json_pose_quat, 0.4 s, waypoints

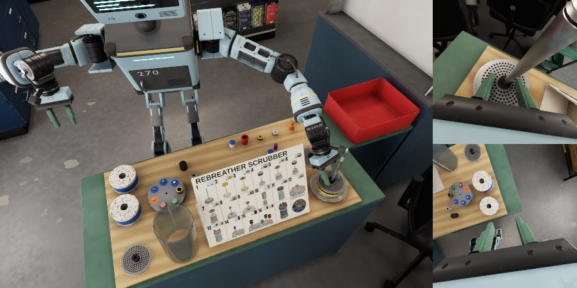R 453 -307 374, 25 3 -97, 14 -99 0, 46. L 623 671 84, 56 31 -77, 49 -87 1, 45. Base. Camera 1188 201 1084, -63 2 -78, 9 100 -5
{"right": {"position": [0.453, -0.307, 0.374], "rotation": [0.008, -0.990, -0.068, -0.127], "gripper": 0.046}, "left": {"position": [0.623, 0.671, 0.084], "rotation": [0.083, -0.910, -0.238, -0.330], "gripper": 0.045}, "base": [0.000, 0.000, 0.000]}

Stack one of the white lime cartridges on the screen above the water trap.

{"right": {"position": [0.452, -0.307, 0.377], "rotation": [0.009, -0.989, -0.073, -0.127]}, "left": {"position": [0.623, 0.671, 0.092], "rotation": [0.085, -0.909, -0.238, -0.331], "gripper": 0.046}}
